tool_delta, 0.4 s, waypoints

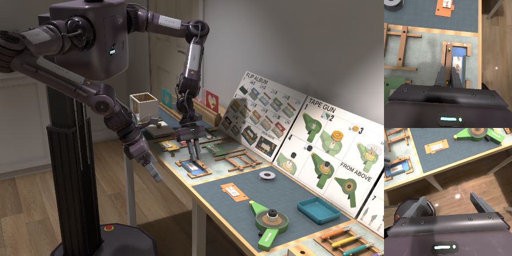R -115 626 1196, 49 86 10, 21 0 -98, 110. L 17 734 1501, 23 86 -45, -89 0 -45, 13. Camera 771, 0 38 93, 100 0 0

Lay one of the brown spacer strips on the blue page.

R500500500500500500500 L495500508500500500497
